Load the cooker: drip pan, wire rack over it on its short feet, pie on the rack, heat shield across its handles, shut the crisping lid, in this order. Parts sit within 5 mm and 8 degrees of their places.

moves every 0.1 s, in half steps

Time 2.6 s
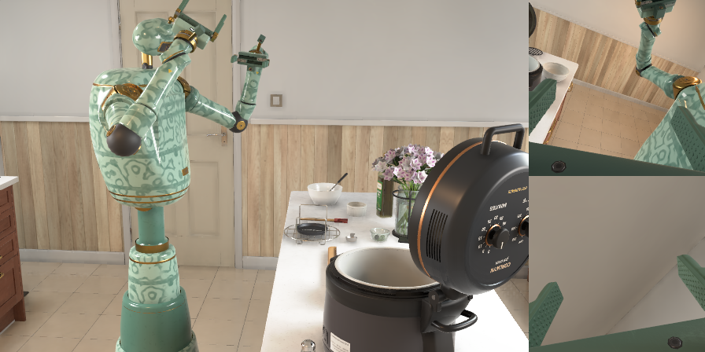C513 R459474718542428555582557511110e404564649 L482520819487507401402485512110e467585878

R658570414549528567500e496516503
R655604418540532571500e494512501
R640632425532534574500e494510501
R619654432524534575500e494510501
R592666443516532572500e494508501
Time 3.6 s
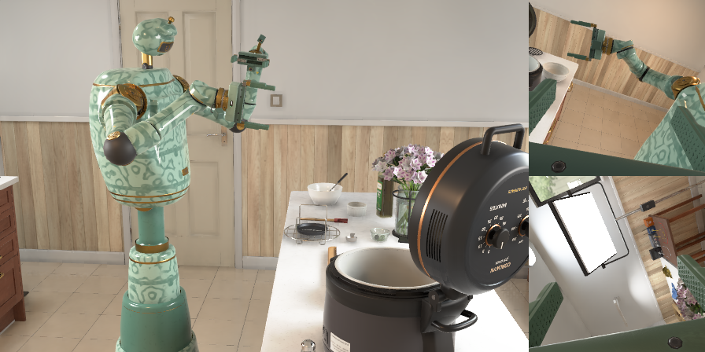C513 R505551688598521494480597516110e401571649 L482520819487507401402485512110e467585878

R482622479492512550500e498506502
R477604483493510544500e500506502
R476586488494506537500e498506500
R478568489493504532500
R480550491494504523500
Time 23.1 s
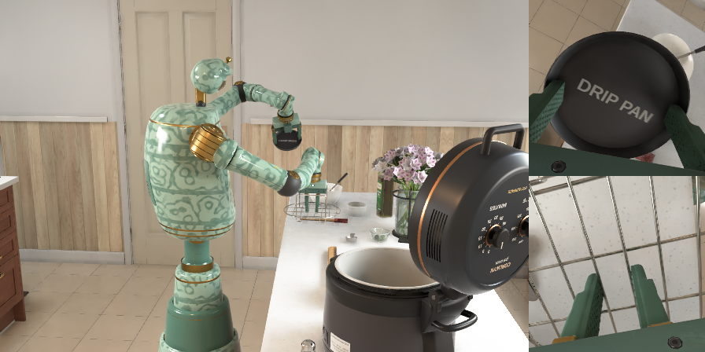C513 R544664819500600501400500510028e519621752 L521607893506582557598483514096e469556915

R495416442498492500500
R494426426498490502500 L498498498
R493434420498490502500
R493436416498490502500e518462420
R493438416498490502500
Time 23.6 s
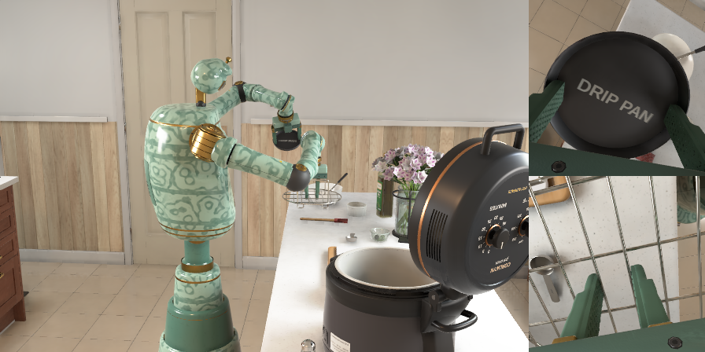C513 R542646798500600501400500501028e525611732 L521607893506582557598483514096e469556915

R493436416500492500500
R493436416498492500500
R493438416498490502500
R493436416498490502500
R493436418498490500500
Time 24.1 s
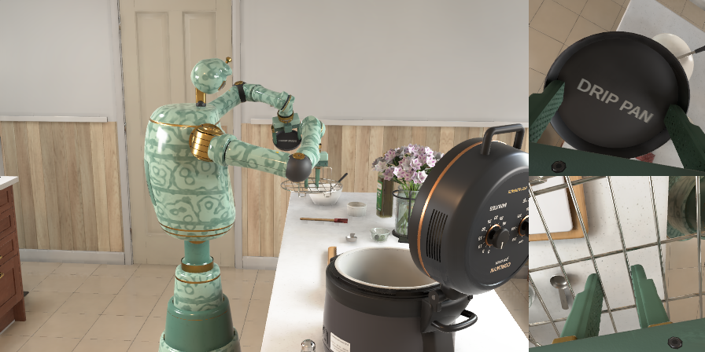C513 R540629776500600500400500492028e525597710 L521607893506582557598483514096e469556915

R493436418498490500500
R493436416500490500500e471434424
R493438416500492502500e463432423
R493438418498492502500e461438433
R492438422498492500500e455440436
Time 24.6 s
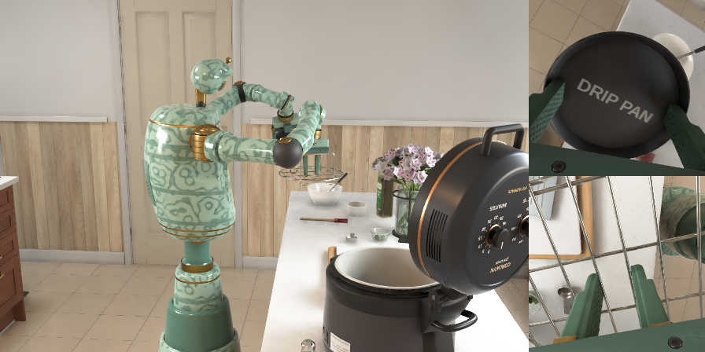C513 R538613754500600500401500483028e517581690 L521607892506582557598483514096e469556915

R492450436500492500500e460454450
R495462454e469470469
R498482476498498500500
hold
hold
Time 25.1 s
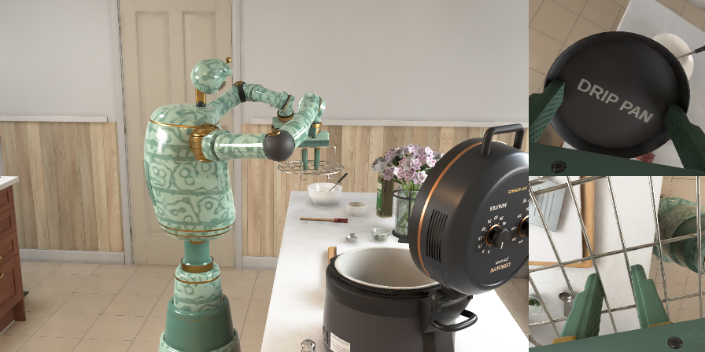C513 R538607745500600500402500480028e510574682 L521607892506582557598483514096e469556915

hold
hold
hold
B500496498
B499490496
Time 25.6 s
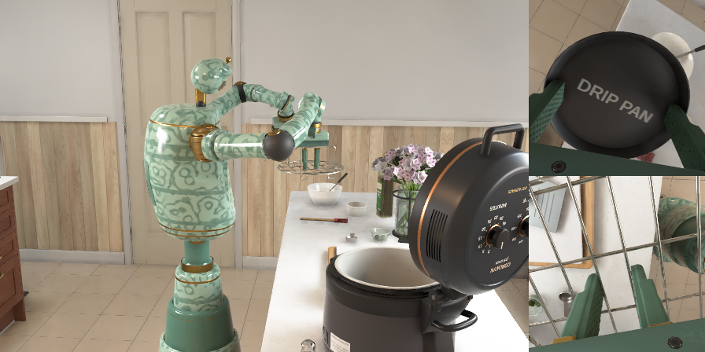C513 R538607745500600499402500480028e510574682 L521607892506582556598483514096e470556914

B498485493
B497479490
B496473487
B495468485
B494465483
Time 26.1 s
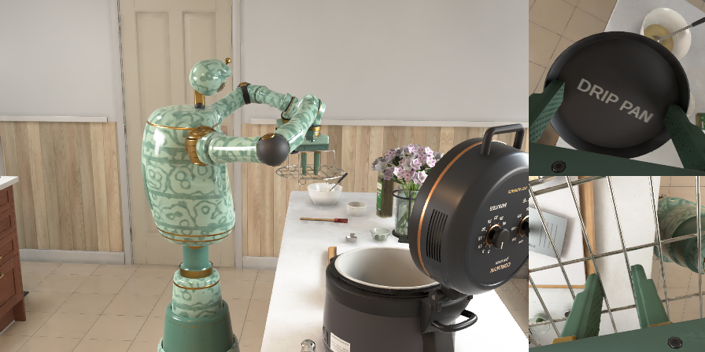C513 R536607725500600500401500485028e506574666 L526607873509582556598483509096e475556900

B494460480
B493456478
B493454478
B492452477
R498496500 B492450476
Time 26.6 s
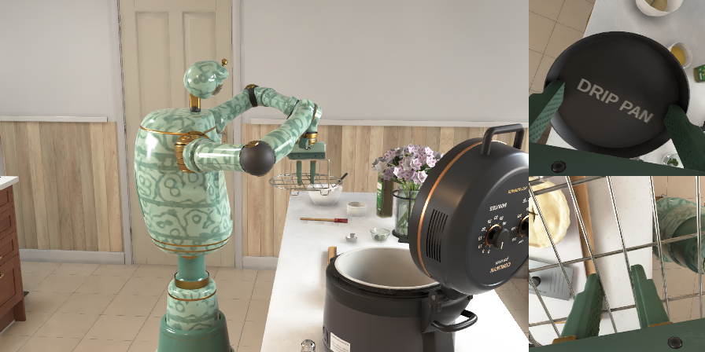C513 R530607691500600500400500493028e495574636 L533607839513582555599483501096e484556871

B492449476
B492450476
B492450476
B492451476
B493453477
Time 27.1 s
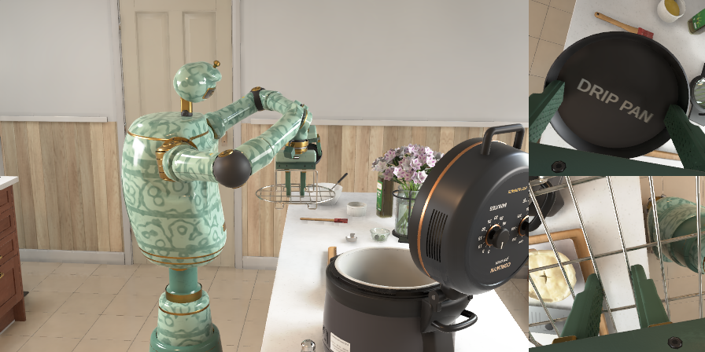C513 R521607655500600500400500502028e481574603 L537607802518582554598483492096e491556839

B493457479
B494460481
B495465483
B495469485
B496474487
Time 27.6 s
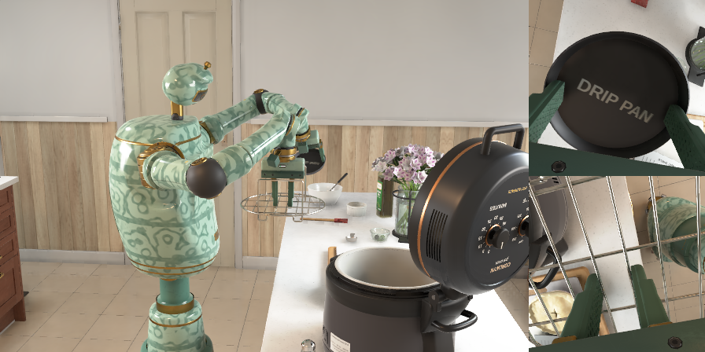C513 R512607630500600500400500509028e468574579 L538607775522582553598483485096e495556813

B497480490
B498485493
B499491496
B500496498
B502493497
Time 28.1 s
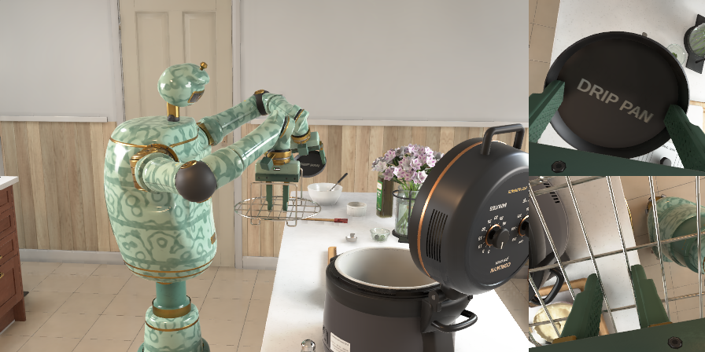C513 R509607622500600500401500511028e463574571 L538607767523582552597483483096e496556805

B506485493
B509476488
B512467483
B516458479
B518451476
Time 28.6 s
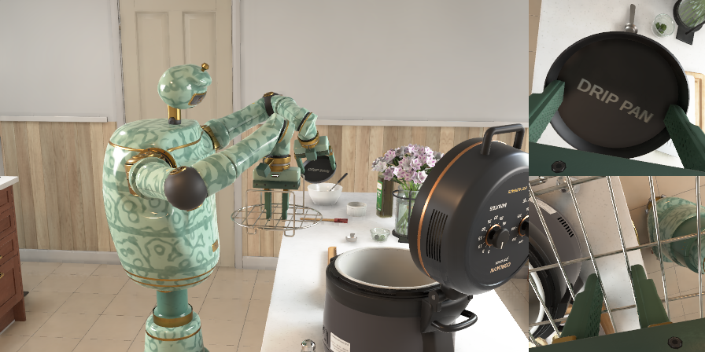C513 R508607603500600499401500516028e460574553 L545607746526582551596483478096e505556785

B519446474
B521441471
B522438470
B523437469
B522437469
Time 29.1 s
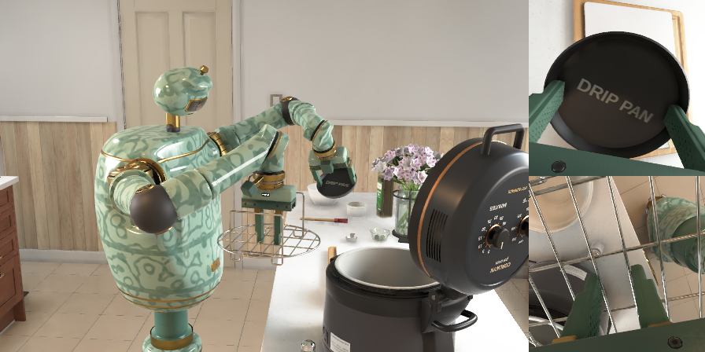C513 R503607555500600500404500528028e451574517 L557607693532582547593483467096e520556742

B522438470
B521442472
B519447474
B517453477
B514461480
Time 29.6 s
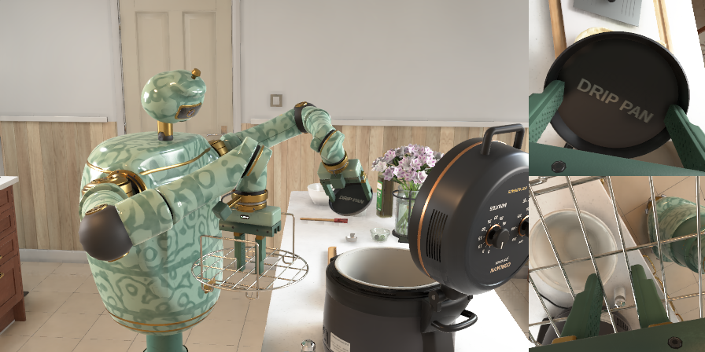C513 R495607518500600500407500537028e438574483 L562607650536582544589484458096e530556700

B512468484
B508478489
B504488494
hold
hold
